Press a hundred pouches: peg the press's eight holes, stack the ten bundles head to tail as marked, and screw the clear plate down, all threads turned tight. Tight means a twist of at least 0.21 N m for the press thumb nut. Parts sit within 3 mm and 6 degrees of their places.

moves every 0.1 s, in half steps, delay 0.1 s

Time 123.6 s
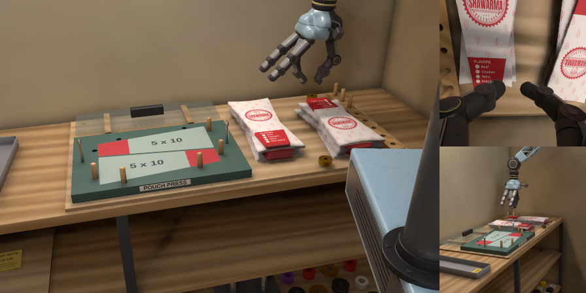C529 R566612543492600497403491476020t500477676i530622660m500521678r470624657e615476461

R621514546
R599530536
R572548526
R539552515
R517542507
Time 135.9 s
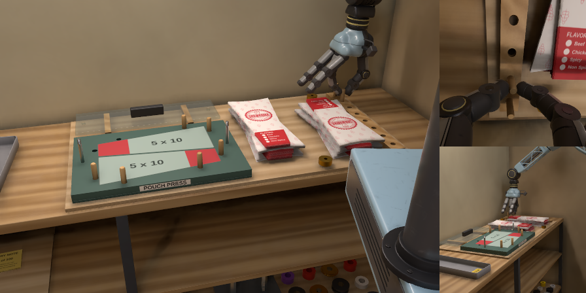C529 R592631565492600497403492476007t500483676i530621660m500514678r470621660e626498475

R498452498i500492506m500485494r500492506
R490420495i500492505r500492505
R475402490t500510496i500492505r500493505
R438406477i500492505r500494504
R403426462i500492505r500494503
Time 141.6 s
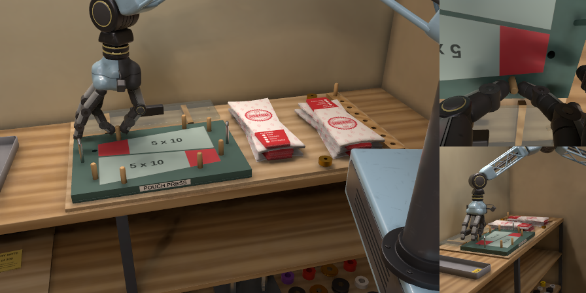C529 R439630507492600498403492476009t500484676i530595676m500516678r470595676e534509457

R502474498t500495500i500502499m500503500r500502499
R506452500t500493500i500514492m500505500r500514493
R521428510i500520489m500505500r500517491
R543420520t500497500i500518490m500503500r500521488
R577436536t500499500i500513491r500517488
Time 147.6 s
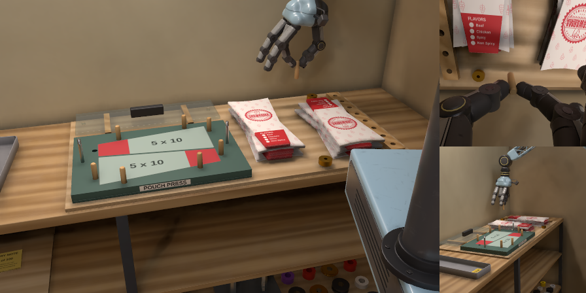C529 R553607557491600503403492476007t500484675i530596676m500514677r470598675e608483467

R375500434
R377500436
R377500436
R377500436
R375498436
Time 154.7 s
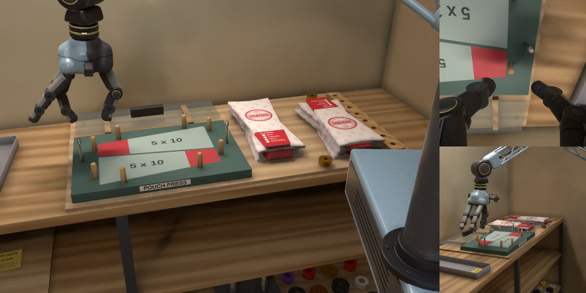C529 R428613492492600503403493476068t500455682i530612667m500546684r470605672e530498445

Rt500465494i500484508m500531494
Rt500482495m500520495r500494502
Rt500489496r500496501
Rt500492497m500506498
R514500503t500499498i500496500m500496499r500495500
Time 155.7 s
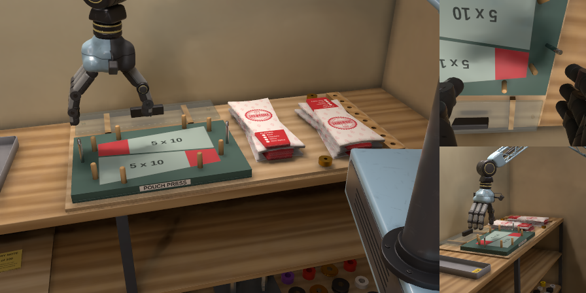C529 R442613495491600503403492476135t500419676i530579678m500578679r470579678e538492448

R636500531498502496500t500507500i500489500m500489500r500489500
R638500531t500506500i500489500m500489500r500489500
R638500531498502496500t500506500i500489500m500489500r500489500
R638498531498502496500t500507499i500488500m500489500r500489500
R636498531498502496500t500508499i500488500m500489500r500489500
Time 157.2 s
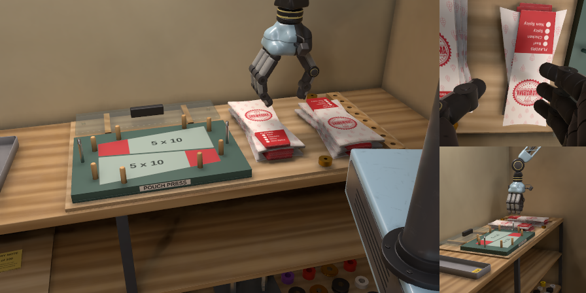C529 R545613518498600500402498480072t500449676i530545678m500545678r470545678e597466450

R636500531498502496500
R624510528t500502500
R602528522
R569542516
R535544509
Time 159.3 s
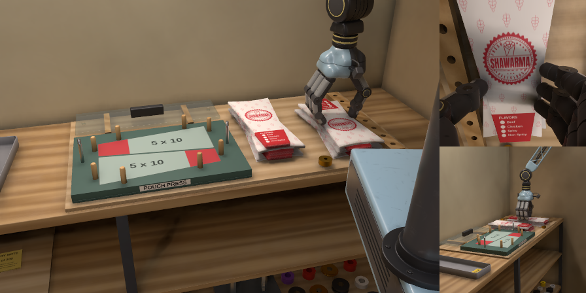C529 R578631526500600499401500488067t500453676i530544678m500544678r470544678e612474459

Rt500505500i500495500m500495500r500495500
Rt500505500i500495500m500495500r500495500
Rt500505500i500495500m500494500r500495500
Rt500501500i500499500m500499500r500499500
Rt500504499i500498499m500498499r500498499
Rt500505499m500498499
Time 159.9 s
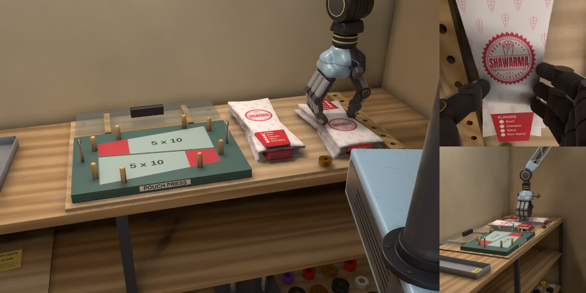C529 R578631526500600499401500488060t500456676i530540679m500539679r470539679e612474459

hold
hold
hold
R500500498
hold
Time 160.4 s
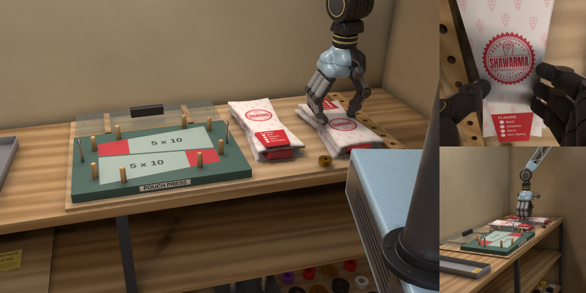C529 R578631526500600499401500488059t500456676i530540678m500539678r470539678e612474459

hold
R500500500
R500500500
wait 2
R500498500t500505499i500498500r500498500
Rt500506499i500497500m500497500r500497500
R500496500
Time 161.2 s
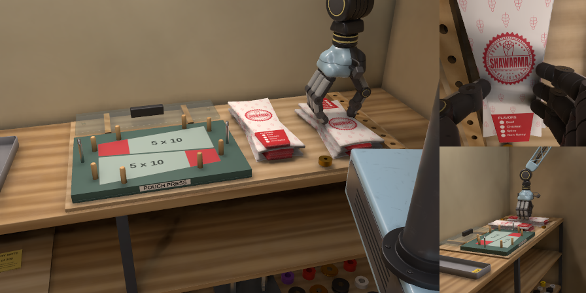C529 R578630526500600499401500488059t500457676i530540678m500539678r470539678e612473458

R500496500
R500494500
R500490500
R500478500
R500464498
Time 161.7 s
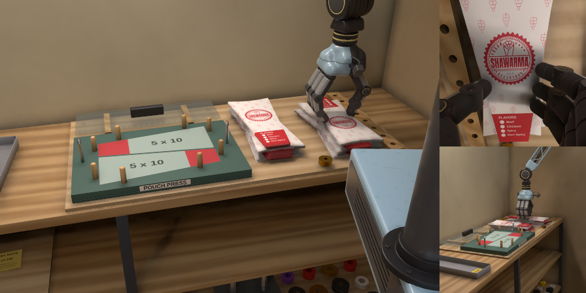C529 R578629526500600499401500488057t500458676i530539678m500539678r470538678e612473458

R494444496
R483432491500502500500
R449434480500510500500
R417450463498524500500
R388474453498540500500
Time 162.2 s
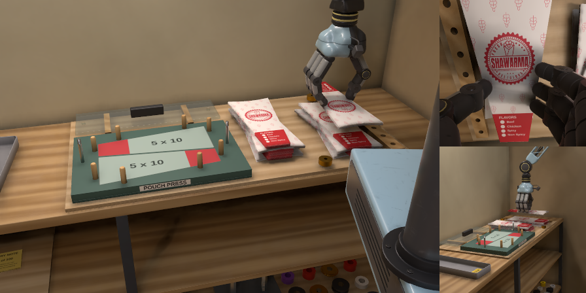C529 R574616524500600500400500490056t500459675i530538678m500538678r470538678e611465450

R378490448500552500500
R374500445500558500500
R374500443500560500500
R372500443500560500500
R374500445500560500500
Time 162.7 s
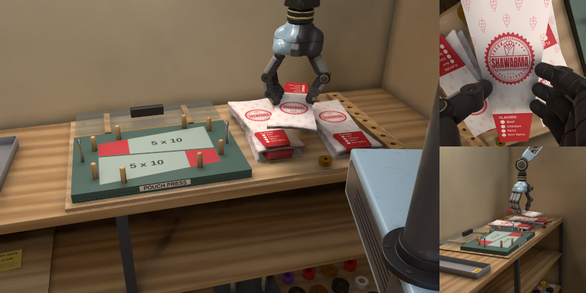C529 R545613511500600500406500533056t500459675i530538678m500538678r470538678e590461444

R374500445500560500500
R374500445500560502500
R374500443500558502500
R374498445500558502500
R374500443500560500500
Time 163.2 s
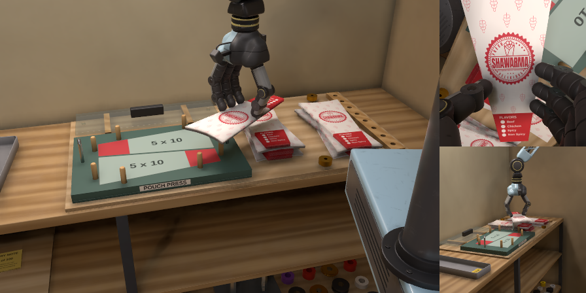C529 R513613497500600500435500576055t500459675i530538678m500538678r470538678e568462436

R374498445500560500500
R380500446500558500500
R390500451500552500500
R405502458500534502500
R423504466500516502500
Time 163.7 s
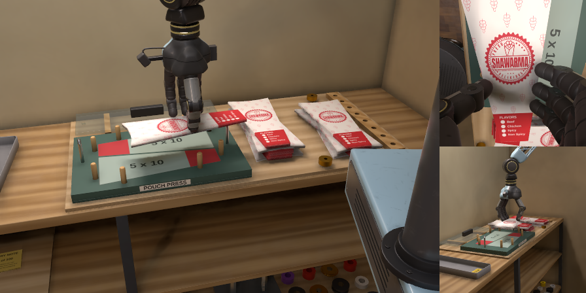C529 R483613484501600500479500598055t500460675i530538678m500538678r470538678e547467427

R446508477
R465512483
R483510493
hold
hold
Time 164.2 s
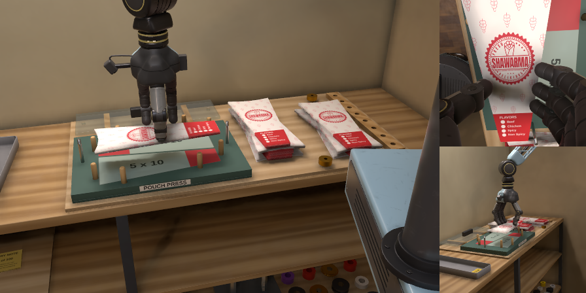C529 R469615478501600500486500599055t500460675i530538678m500538678r470538678e539471424

hold
hold
R500516498
R502532498500500498500
R502548498
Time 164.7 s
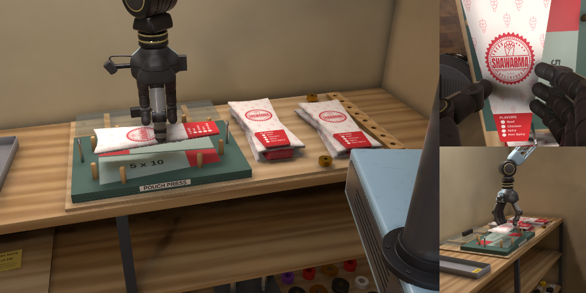C529 R469615478500600500486500599055t500460675i530538678m500538678r470538678e539471424

R500552498
R502552498
R502550500
R500540500
R500528500
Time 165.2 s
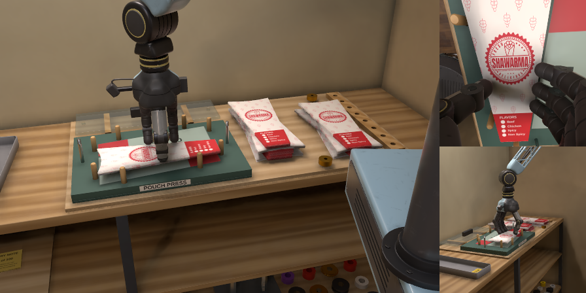C529 R470628478501600500486500599055t500460675i530538678m500538678r470538678e534477428

R500512498t500499500i500501500m500501500r500501500
Rt500495500i500506500m500506500r500506500
R502494500t500491501i500509500m500509500r500509500
R502486500r500509500
R502466500
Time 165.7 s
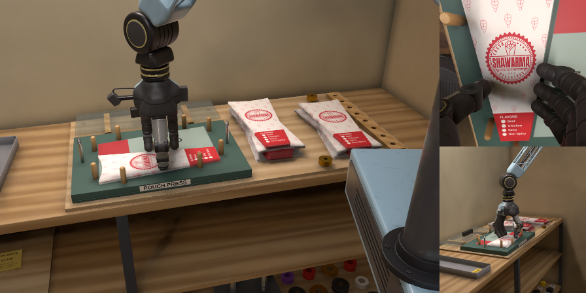C529 R470632478501600500486500599062t500457675i530542678m500542678r470542678e533479429

R504444502500496500500t500499500i500501500m500501500r500501500
R517424511500482500500
R534420523500466500500
R557440539500448500500
R572466550500436500500
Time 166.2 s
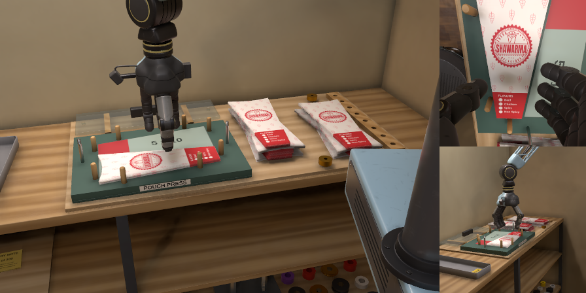C529 R473618480501600501475499597071t500452676i530546678m500546678r470546678e540471427

R582490557500430500500
R582498557500430500500
R582500557500430500500
R584500557500430500500
R584498557500432500500
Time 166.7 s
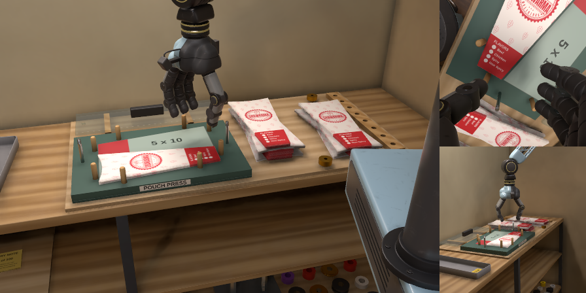C529 R492614493500600501426499567070t500452676i530546678m500546678r470546678e558467437

R584498557500432500500
R582500557500430498500
R584502557500430498500
R582502557500430498500
R582506555498434500500
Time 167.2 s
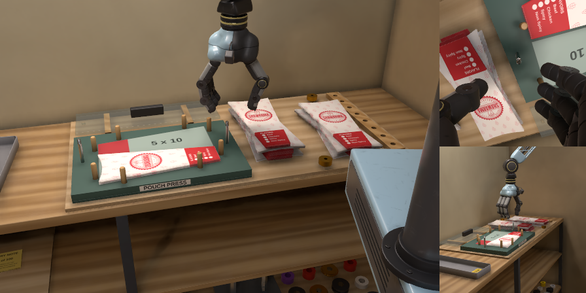C529 R512614508500600501401500512070t500452676i530546678m500546678r470546678e576468447

R576520552498444500500
R568534548500460500500
R548542532502478500500
R523540516
R508526505
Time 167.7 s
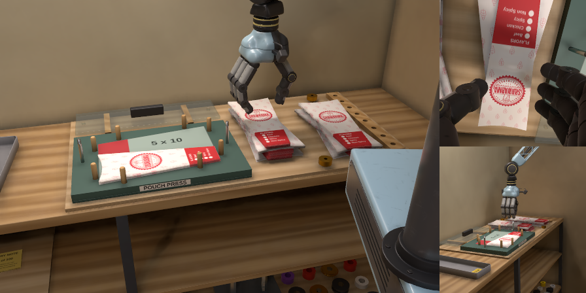C529 R530619519500600500404500470070t500452676i530546678m500546678r470546678e590473457

hold
hold
hold
hold
R494520500498498498500
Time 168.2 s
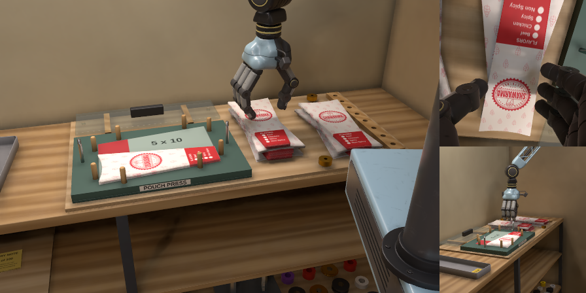C529 R531623520500600500405500470070t500452676i530546678m500546678r470546678e589475458

R490538501
R490546501498498500500
R496536502
R502518498
Rt500499500
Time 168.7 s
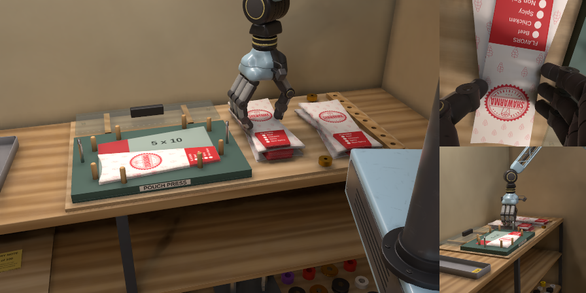C529 R529630520500600499405500469070t500453676i530546678m500546678r470546678e587480462

hold
Rt500502500i500498500m500498500r500498500
R500502500t500505500i500495500m500495500r500495500
hold
Rt500505500i500495500m500495500r500495500
Rt500505500i500495500m500495500r500495500
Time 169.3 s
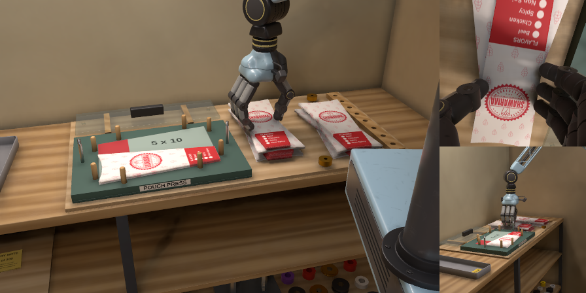C529 R529631520501600499405500469066t500454676i530543678m500544678r470544678e587480462

Rt500505500i500495500m500495500r500495500
Rt500500499i500495500m500495500r500495500
Rt500501500i500499500m500499500r500499500
Rt500504499i500499499m500498499r500498499
Rt500506499i500499499
hold
Ri500498500r500498500
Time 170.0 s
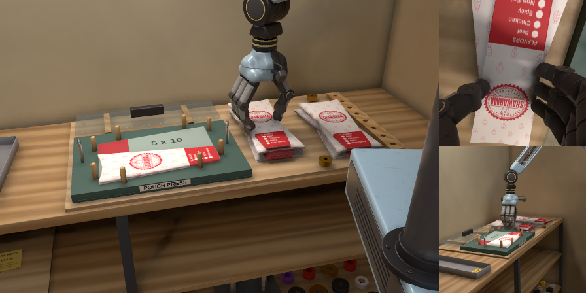C529 R529631520500600499405500469061t500456676i530540678m500540678r470540678e587480462

R500502498
hold
R500500498
hold
R500498498
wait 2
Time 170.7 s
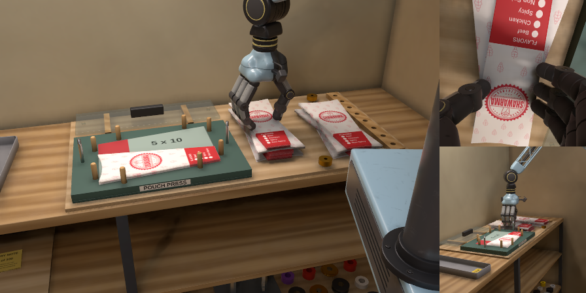C529 R529630520500600499405500469060t500457675i530540678m500540678r470540678e587480462

hold
Rt500505500i500498500m500497500r500498500
R500500500
R500498500t500506500
R500498500
R500496500
hold
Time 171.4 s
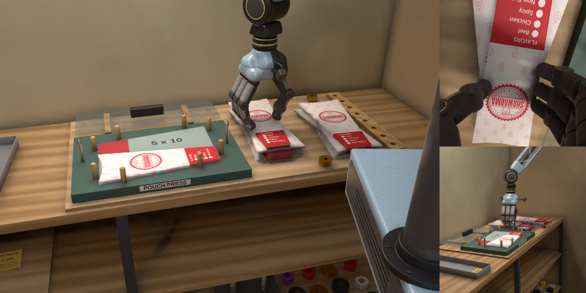C529 R529630520500600499405500469058t500458676i530540678m500540678r470540678e587480462

R500494500
R500492500
R500478500
R500460500
R492438497500504500500
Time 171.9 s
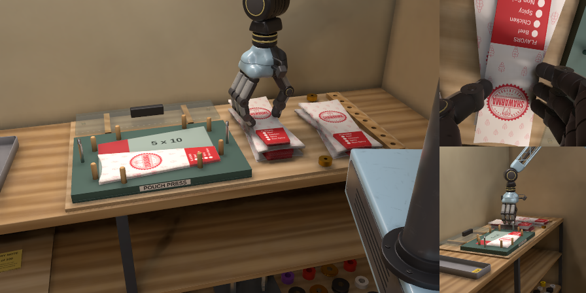C529 R529627520500600499405500469057t500459676i530539678m500539678r470540678e587479461

R479426492500512500500
R453436486500532500500
R429454480500552500500
R412478475500564500500
R406492474500566500500
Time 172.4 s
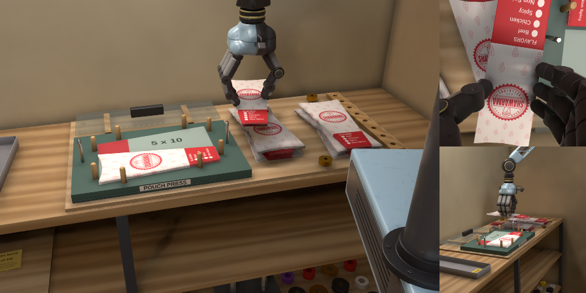C529 R519613517500600499400500494056t500460676i530539678m500539678r470539678e584471454

R406500472498564500500
R406500474500564500500
R408500472500564500500
R406500472500564500500
R408500472500564500500
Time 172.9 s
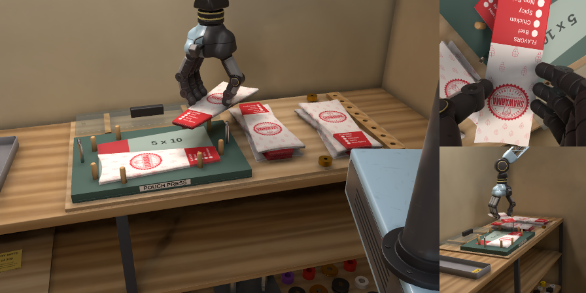C529 R495612511500600499413500549056t500460676i530539678m500539678r470539678e564473448

R406500474502564500500
R406500472502564500500
R408500472500562500500
R412502475500556500500
R420504477500544500500
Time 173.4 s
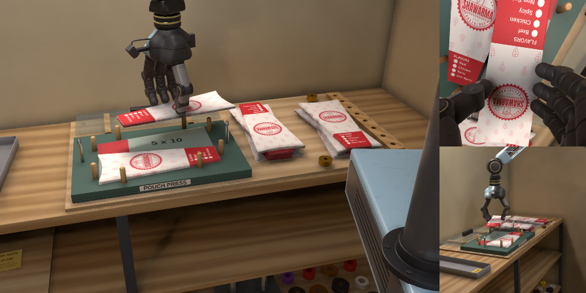C529 R472613504501600500452501587056t500460676i530539678m500539678r470539678e546479441

R437508481502524502500
R459512487
R480508496
R494504498500500500500
hold
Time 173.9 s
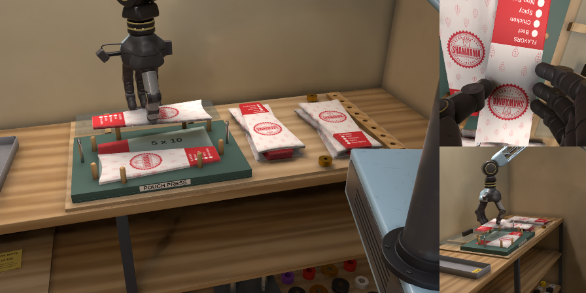C529 R460615501500600500465500594056t500460676i530539678m500539678r470539678e536484438

hold
hold
hold
R502516500500502500500
R504532498500504502500
R506548497
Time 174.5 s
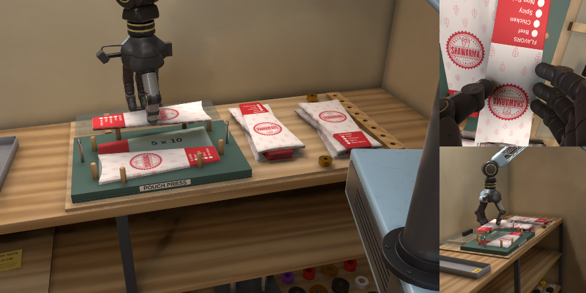C529 R460616501500600500466500594055t500460676i530539678m500539678r470539678e535484438

R504550498
R502552498
R500550500
R502540502
R502526502t500502499
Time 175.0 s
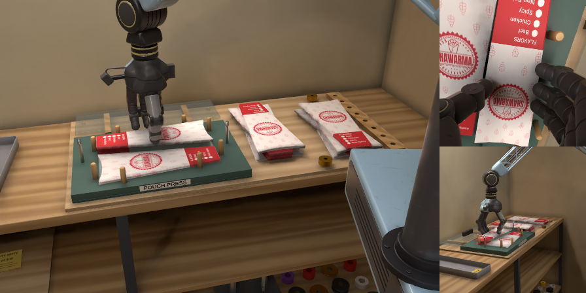C529 R461629500500600500467500594055t500460676i530539678m500539678r470539678e533490441

R500512502t500499500i500501500m500501500r500501500
Rt500494500i500505500m500505500r500505500
R500494498t500491500i500508500m500508500r500508500
R502488498t500491500i500508500m500508500
R502468500r500505500
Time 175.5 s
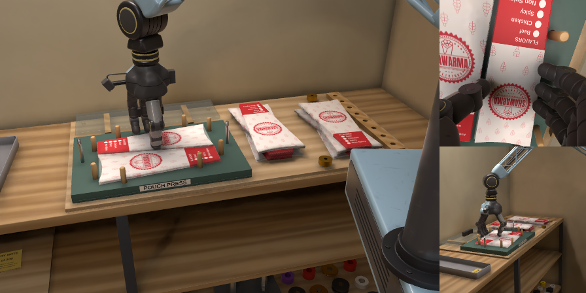C529 R461631501499600500467500594065t500455676i530544678m500544678r470544678e532492442

R506446500t500499500i500501500m500501500r500501500
R522424504500502500500t500500501
R548418508500508500500t500501500m500499500
R585438515498530500500
R615466519498550500500
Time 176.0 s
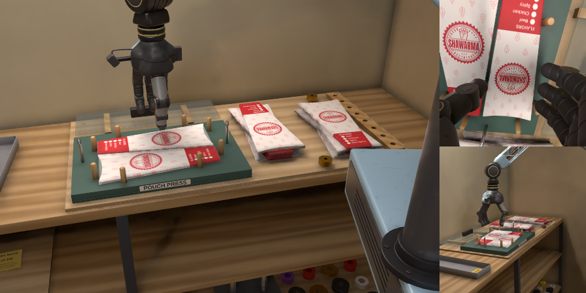C529 R467616502499600501471499596071t500452676i530546678m500547678r470546678e538483439

R633490523498564498500
R635496523500566498500t500499500
R635500523500566498500
R635500523500564500500
R635500523498564500500
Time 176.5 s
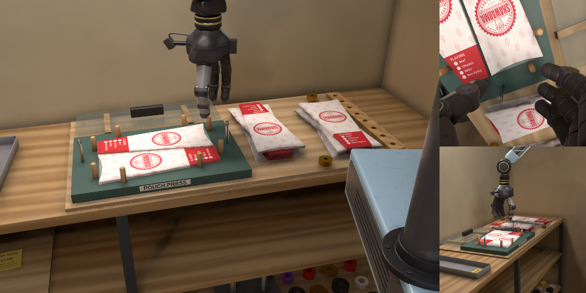C529 R499614507500600501525499597071t500452676i530546678m500546678r470546678e550470435

R635500523498566498500
R635500523498566498500
R634500525500564498500
R634500525500564498500
R635498523500564498500
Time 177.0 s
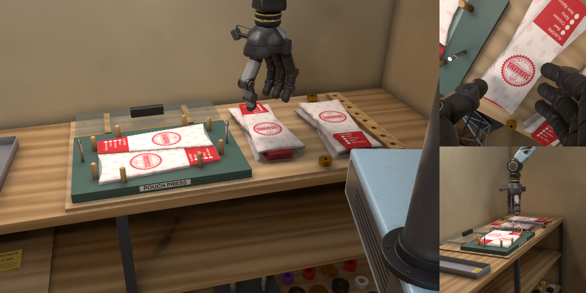C529 R533614513500600500573500568071t500452676i530546678m500546678r470546678e560464434

R635500523498566498500
R635500523500566500500
R633506523500564500500
R629512523500556498500
R607528519498536498500
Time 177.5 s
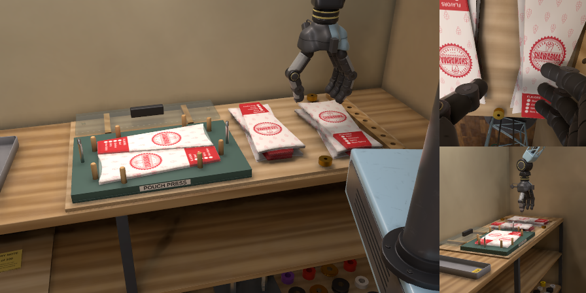C529 R566614518500600500598500518071t500452676i530546678m500546678r470546678e569462437

R581544515
R546550508
R520542504
R504524500
hold
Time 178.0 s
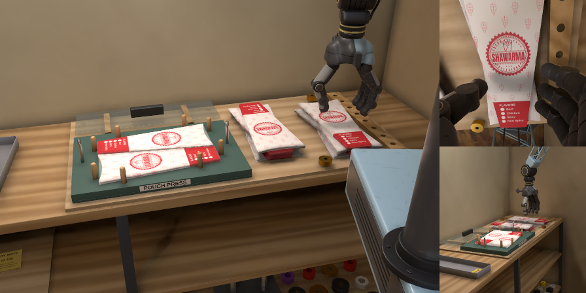C529 R581624521501600499600500507071t500452676i530546678m500546678r470546678e574467446

hold
hold
hold
R496520498
R494538498
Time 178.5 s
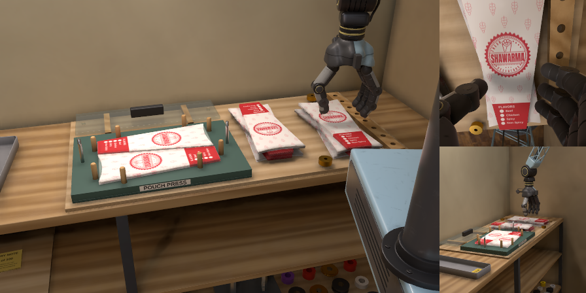C529 R581624521501600499600499507071t500452676i530546678m500546678r470546678e574468446

R494546498
R496534500
R500518498502500500500
hold
hold
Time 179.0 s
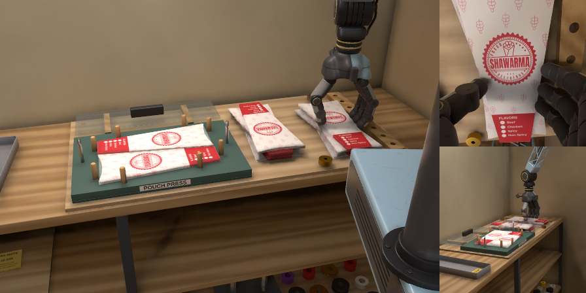C529 R580632521501600500600499507071t500452676i530546678m500546678r470546678e573472450

Rt500502500i500498500m500498500r500498500
Rt500505500i500495500m500495500r500495500
hold
Rt500505500i500495500m500495500r500495500
Rt500505500i500495500m500495500r500495500
Rt500505500i500495500m500495500r500495500
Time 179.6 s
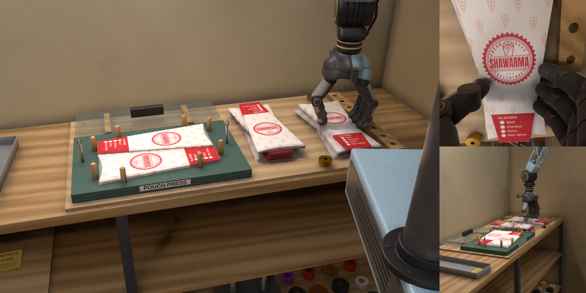C529 R580632521501600500600499507064t500455676i530543678m500543678r470543678e573472450

Rt500500501i500495500m500495500r500495500
Rt500499500i500499500m500499500r500495500
Rt500502500r500499500
Rt500505499i500498500m500499500r500499500
hold
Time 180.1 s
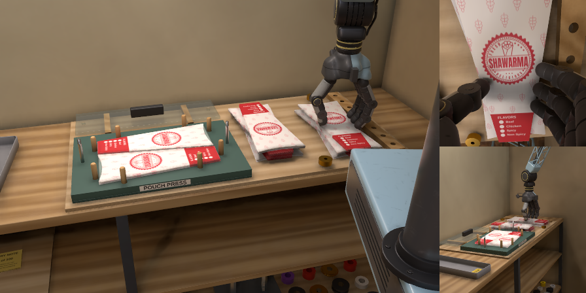C529 R580632521501600500600499507061t500455676i530540678m500540678r470540678e573472450

Ri500498499
Rt500505499
hold
R500500500
hold
hold
R500500500
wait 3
R502500500t500506499i500497500m500497499r500497499
R502498500
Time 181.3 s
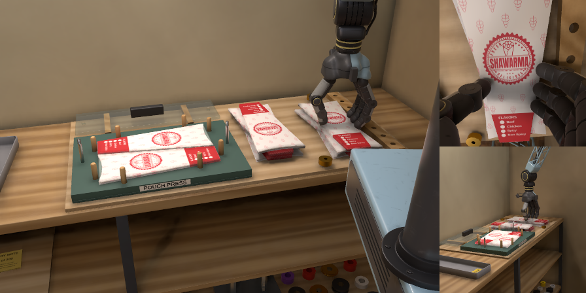C529 R580632521501600500600499507060t500457676i530540678m500540678r470540678e573471450

hold
R500496500
R500496500
R500496500
R500494500
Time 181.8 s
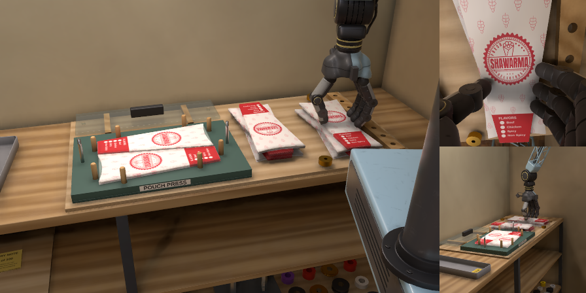C529 R580631521501600500600499507058t500457675i530539678m500539678r470539678e573471450

R500490500
R500478500
R500464500
R494442498
R483426493500498500500
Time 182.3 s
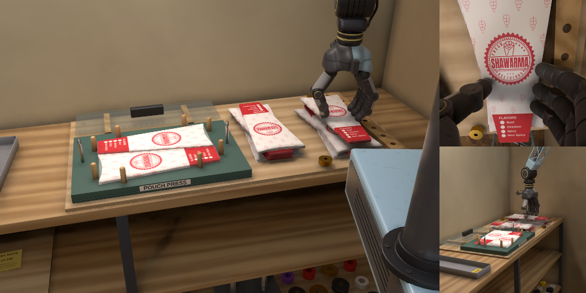C529 R580626521501600500600499507057t500458675i530539678m500539678r470538678e573469447

R449428480500486498500
R416442467500472498500
R387468457498456500500
R377488454498446500500
R374500451498440500500
